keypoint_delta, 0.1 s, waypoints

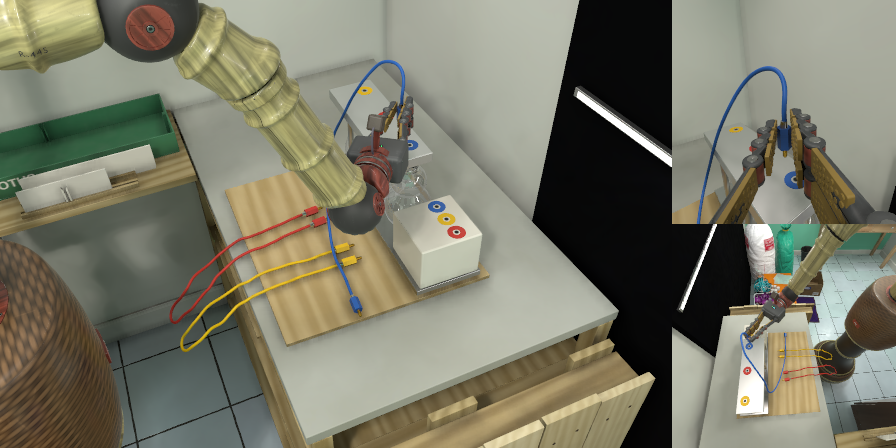R 80 627 963, 31 2 95, 95 -2 -31, 16. Camera 1773, -4 68 73, 100 6 0

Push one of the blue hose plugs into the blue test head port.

R502530509542488487511489492
